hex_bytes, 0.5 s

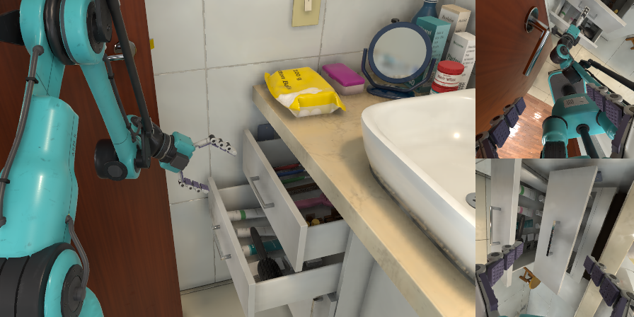R -42 637 858, 78 59 23, 56 -81 17, 116. L -304 269 755, 0 100 0, 88 0 -48, 116. Camera 1349, 0 57 82, 100 0 0

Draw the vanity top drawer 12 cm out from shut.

done
